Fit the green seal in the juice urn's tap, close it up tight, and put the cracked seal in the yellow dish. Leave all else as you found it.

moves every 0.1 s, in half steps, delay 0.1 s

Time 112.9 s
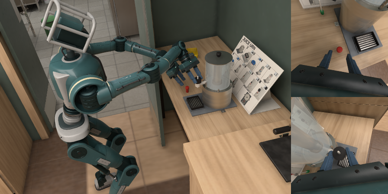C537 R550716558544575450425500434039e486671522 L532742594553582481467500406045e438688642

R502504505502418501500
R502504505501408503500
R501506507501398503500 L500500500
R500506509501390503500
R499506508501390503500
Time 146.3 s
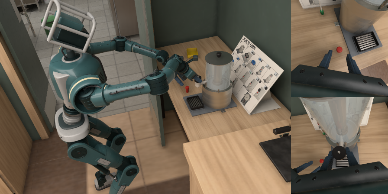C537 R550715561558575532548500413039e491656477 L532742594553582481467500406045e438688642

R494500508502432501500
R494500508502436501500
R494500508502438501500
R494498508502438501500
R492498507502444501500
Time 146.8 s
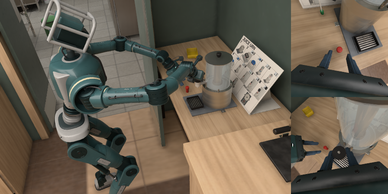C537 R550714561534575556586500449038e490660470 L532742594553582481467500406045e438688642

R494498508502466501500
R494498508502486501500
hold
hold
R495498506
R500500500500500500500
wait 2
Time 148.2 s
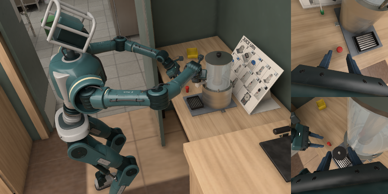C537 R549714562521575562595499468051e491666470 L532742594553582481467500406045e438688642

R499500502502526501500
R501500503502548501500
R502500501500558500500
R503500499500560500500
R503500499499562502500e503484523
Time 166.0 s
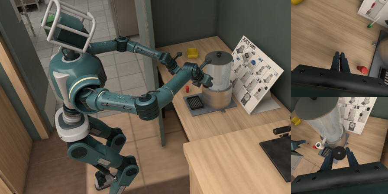C537 R555699528547575546570500428039e480658448 L536747617552582523541500409005e441687637

L498510499
L498510499
L500510500
L500510500
L500500500
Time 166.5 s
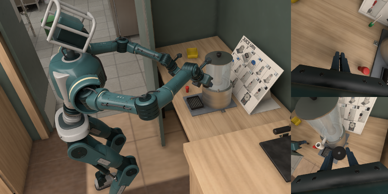C537 R555699528547575546570500428039e480658448 L536749617552582523541500409005e441688637

hold
hold
hold
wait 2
L500500500500500500526
hold
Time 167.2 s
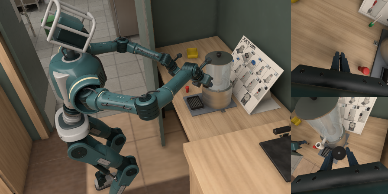C537 R555699528547575546570500428039e480658448 L535749617552582523541500409005e441687637

hold
hold
hold
hold
L500504500
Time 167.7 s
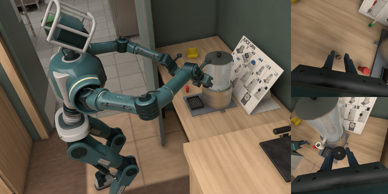C537 R555699528547575546570500428039e480658448 L535749617552582523541500409031e441687637

L500518500
L500526500
L502524501
L502516501499502502500
hold
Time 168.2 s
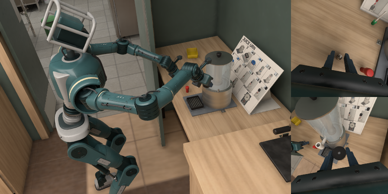C537 R555699528547575546570500428039e480658448 L536754617552583523540500408031e441690636

L500502500500500500500
hold
hold
hold
L500500500500500500494
hold
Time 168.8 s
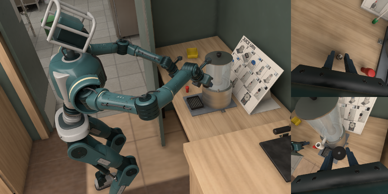C537 R555699528547575546570500428039e480658448 L536754617552583522540500408029e441690636

L500500500500500500494
hold
L500500500500500500494
hold
L500500500500500500495
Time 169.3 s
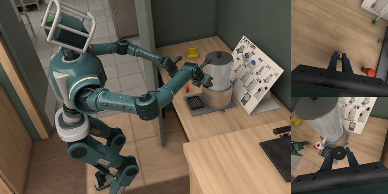C537 R555699528547575546570500428039e480658448 L536754617552583522540500408014e441690636

hold
L500494500
L500482500
L500466500
L500450500
L500436500
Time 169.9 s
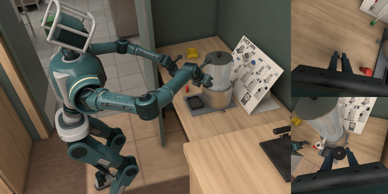C537 R555699528547575546570500428039e480658448 L536751617552583523540500408014e441689637

L493428501e498458519
L476424500500502500500
L443418501500504500500
L413418503499506502500
L399418505499506502500
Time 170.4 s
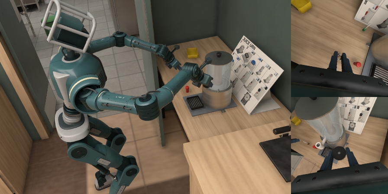C537 R555699528547575546570500428039e480658448 L530732617552582522539500408014e437679645

L398418507499506502500e437454564
L399416510500504500500
L398416513501506503500
L399416516499506502500
L400416519499506502500
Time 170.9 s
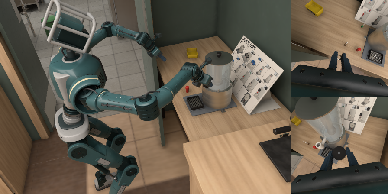C537 R555699528547575546570500428039e480658447 L503710620553582519534500406014e420668662

L400414523499506502500
L401414526499506502500e414464530
L402414528500506500500
L403414531500506500500
L403416536499506502500
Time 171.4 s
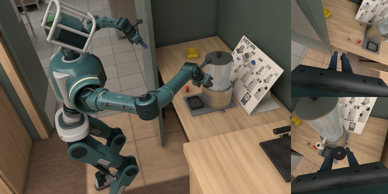C537 R555699528547575546570500428039e480657448 L477687626555582516528500404014e397660671

L406416539499506502500
L407414542499508502500
L415422539499506502500
L435440532499504502500
L457460522
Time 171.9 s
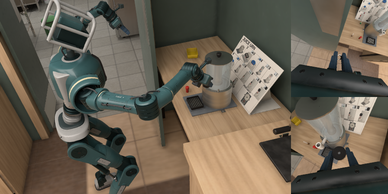C537 R555699528547575546570500428039e480658448 L451664637555582512522500402014e372659674

L482480512500502500500
hold
hold
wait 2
B501499499
B503495493
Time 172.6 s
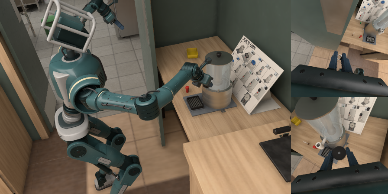C537 R555699528547575546570500428039e480658447 L447661639555582512521500402014e371659673

B506489483
B509482472
B513476462
B516471455
L501500498 B518467449
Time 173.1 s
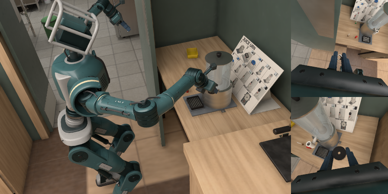C537 R560699507551575541563500422039e478658430 L463661627556582507512500401014e394659666

B518465445
B519463442
B519463442
B519464444
B517466448
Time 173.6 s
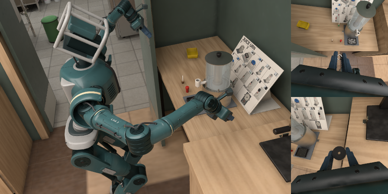C537 R565699462558575532548500412039e471658404 L491661597556583496494500400014e427659651

B515470454
B513475461
B511482471
L500500504500500500500 B507488480
B503495491
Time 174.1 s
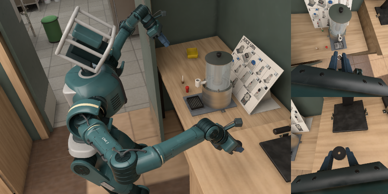C537 R562699421562575522533500406039e459658379 L512661567555583487477500403014e458659630

L498500502
hold
hold
hold
hold
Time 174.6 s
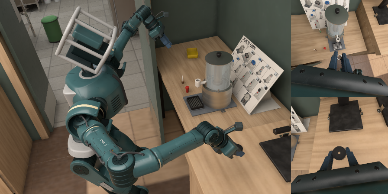C537 R562699419562575521532500405039e459658379 L512661566555583487477500403014e458659630

hold
L516516510
L537536521500502500500
L561560534
L575572544500502500500
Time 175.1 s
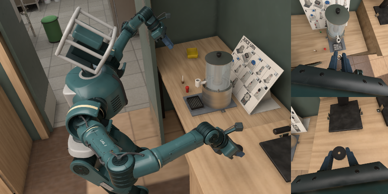C537 R562699419562575521532500405039e459658379 L518666568555583486476500403014e456662631

L583580550500502500500
L583580550500504498500
L581582552
L581582552502502498500
L583580552502502500500
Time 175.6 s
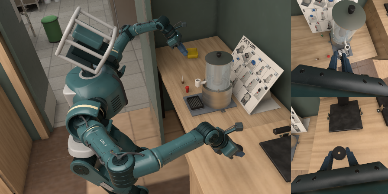C537 R562699419562575521532500405039e459658379 L539686580554583485473500404014e454668632

L585580552500504500500
L585582550
L583582550500504498500
L585582548e548512481
L585580544500502498500e555512475
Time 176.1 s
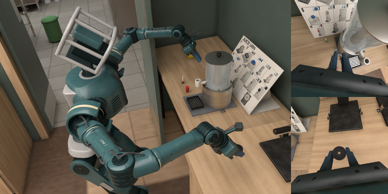C537 R562699419562575521532500405039e459657379 L561707593553583483470500405014e463671628

L587582542500502498500
L585582538502502500500
L585580536502502500500
L581574530500502498500
L563566522500502498500
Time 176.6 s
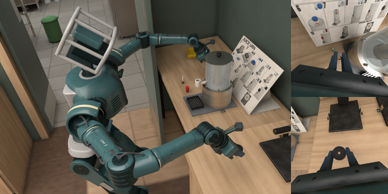C537 R562699419562575521532500405039e459658379 L582727602553583482468500405014e478677620

L538556511
L518536504
L508518500
L502506500
hold
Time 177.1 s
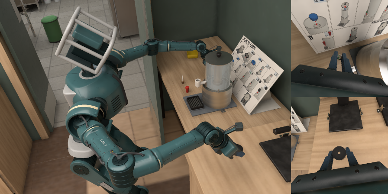C537 R562699419562575521532500405039e459658379 L591739605553583482467500405014e487683609

hold
L500500500
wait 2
L502506498
L502512496
L500518496
L500522500
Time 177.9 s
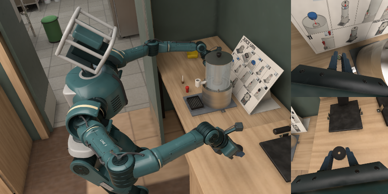C537 R562699419562575521532500405039e459658379 L591741605553583482467500406014e488684609

L500528500
L500534500
L500538500500502500500
L500538500
L500530500
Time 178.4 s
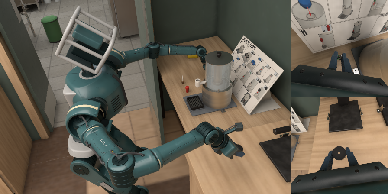C537 R562699419562575521532500405039e459658379 L591749605553583481467500406014e489689606

L500522500
hold
L498504500
hold
hold
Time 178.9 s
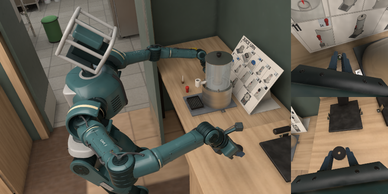C537 R562699419562575521532500405039e459658379 L591753605553583481467500406014e489690605

L500500500500500500515
hold
hold
hold
hold
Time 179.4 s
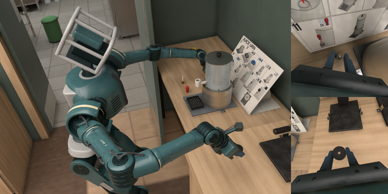C537 R562699419562575521532500405039e459658379 L591753605553583481467500406029e489690605

L500496502
L500490502
L498482502
L498480500
L498482500
L500486500
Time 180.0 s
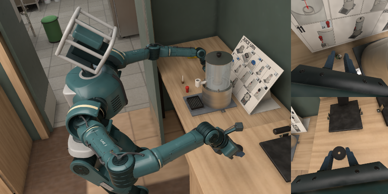C537 R562699419562575521532500405039e459658379 L591750605553583481467500406029e488689606

Le500490502
L500496500
hold
hold
hold
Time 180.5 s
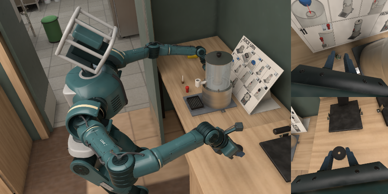C537 R562699419562575521532500405039e459657379 L591748605553583481467500406029e488687607

L500500500500500500472
hold
hold
hold
hold
hold
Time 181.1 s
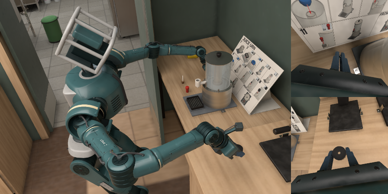C537 R562699419562575521532500405039e459657379 L591748605553583481467500406005e488687607

L500492500
L500478500
L500454500500498500500
L502428502
L502404502500496500500
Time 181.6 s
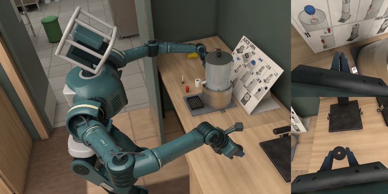C537 R562699419562575521532500405039e459657379 L591739606553583482468500405005e487683610

L502384502498492500500
L490376496e485442524
L474378485
L453388473500504500500
L437396464500508500500
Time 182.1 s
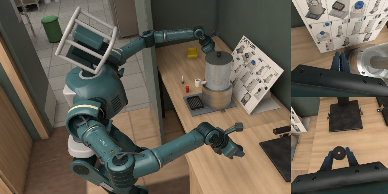C537 R562699419562575521532500405039e459658379 L587711604554582483471500404005e483672615

L423408458500510500500
L411422450500512502500
L402436445498510502500
L398446443498508502500
L394452441
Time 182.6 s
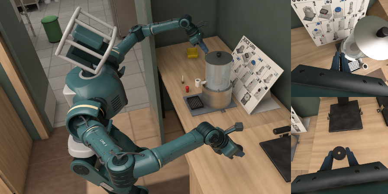C537 R562699419562575521532500405039e459658379 L565690592553582479463500407005e469667626

L390456441500504502500
L390460439
L392464441
L390466441498498500500
L388466443
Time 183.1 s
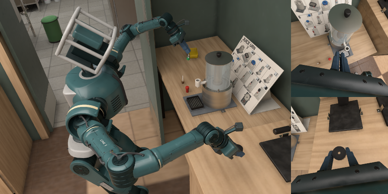C537 R562699419562575521532500405039e459658379 L536679577553582479462501407005e455666632

L389462455498502502500
L391456477498508502500
L416460504498514502500
L459474531500518502500
L493486536500518502500
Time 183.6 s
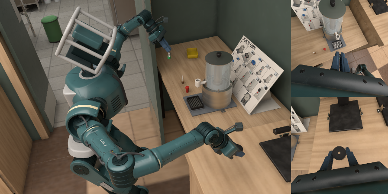C537 R562699419562575521532500405039e459658379 L510669573551582475456500410005e442667635

hold
L502498504
hold
hold
B499502503
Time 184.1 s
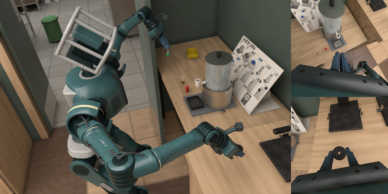C537 R562699419562575521532500405039e459658379 L511668576550582473452500412005e441667635

B496506510
B492512520
B488518531
B485524541
B482529550
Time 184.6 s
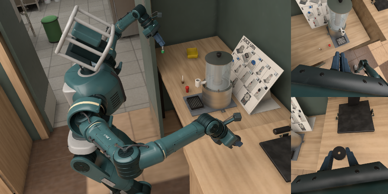C537 R564699435561575526538500408039e463658386 L503668588551583476458500409005e432667641

B479532555
B477534559
B476535560
B477534560
B478533557
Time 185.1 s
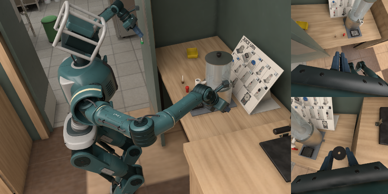C537 R564699486554575537556500417039e475658416 L472668623555582487478500403005e393667659

B480530553
B483526545
B486521538
B490516528
B494510516
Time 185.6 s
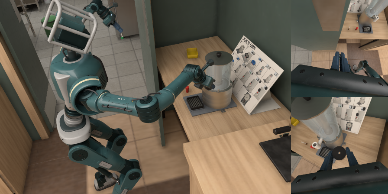C537 R556699526547575546570500428039e481658444 L442668646557582497494500400005e356667669

hold
hold
hold
hold
hold
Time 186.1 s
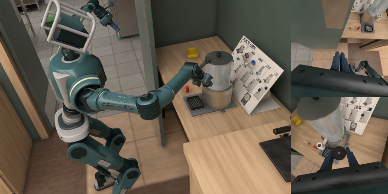C537 R555699530546575547571500429039e481658448 L439668648557582498496500400005e351667670

L518504484500502500500
L542510467500504500500
L569516446500506500500
L586518434500508500500
L597522424500508500500
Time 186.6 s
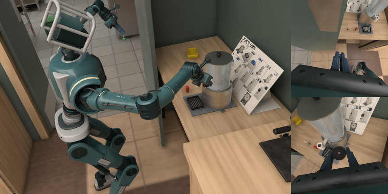C537 R555699530546575547571500429039e481658448 L449671640556583496493500400005e359665672

L597522424501508498500
L595522425501508498500e610482496
L595520425499510497500e611484485
L596520426500510500500e612486477
L596520426500508500500e608492471
